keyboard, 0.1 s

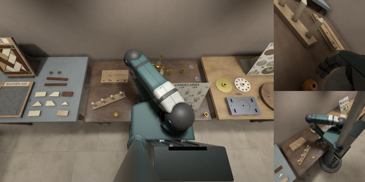R 18 945 270, 0 100 0, -55 0 83, 56, tips 15 11 125, 24 82 126, 6 82 126. Base. Head 0 69. Camera 988, 0 93 36, 100 0 0

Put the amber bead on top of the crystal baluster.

> f6 s1 x6 thumb 0 1 0 index 0 -3 0 middle 0 -3 0
